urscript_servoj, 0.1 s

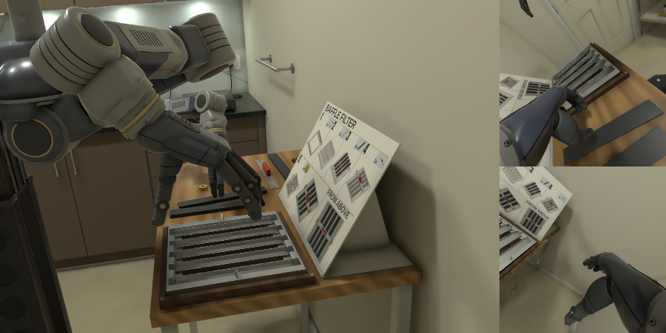R joints 7 113 76 104 -80 -111 -107, 329 -471 1137, 0 0 -100, 100 0 0, 96, tips 15 -12 123, 21 106 124, 4 106 125, -13 107 122, -28 104 102. L joints 54 65 -87 108 91 -71 -41, 379 84 935, 1 -2 -100, 1 100 -2, 40, tips 14 -19 124, 23 -74 125, 7 -74 125, -10 -41 66, -21 -39 59. Torso joints 586. Base. Camera 317 -968 1370, 14 93 -34, 98 -17 -7
servoj([0.1232, 1.9694, 1.3320, 1.8200, -1.4000, -1.9293, -1.8672]) # right
rq_move(0) # right
set_thumb([0.015, -0.012, 0.123]) # right
set_index([0.021, 0.106, 0.124]) # right
set_middle([0.004, 0.106, 0.125]) # right
set_ring([-0.013, 0.107, 0.122]) # right
set_little([-0.028, 0.104, 0.102]) # right
servoj([0.9437, 1.1294, -1.5102, 1.8920, 1.5813, -1.2405, -0.7163]) # left
rq_move(150) # left
set_thumb([0.014, -0.019, 0.124]) # left
set_index([0.023, -0.074, 0.125]) # left
set_middle([0.007, -0.074, 0.125]) # left
set_ring([-0.010, -0.041, 0.066]) # left
set_little([-0.021, -0.039, 0.059]) # left
set_torso([0.586])
set_base([0.000, 0.000, 0.0000])

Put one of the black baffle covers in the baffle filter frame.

servoj([0.1220, 1.9705, 1.3299, 1.8178, -1.4007, -1.9292, -1.8642]) # right
servoj([1.0209, 1.1237, -1.5298, 1.8808, 1.6075, -1.2678, -0.7998]) # left
set_thumb([0.015, -0.019, 0.124]) # left
set_index([0.023, -0.073, 0.125]) # left
set_middle([0.007, -0.075, 0.125]) # left
set_torso([0.585])
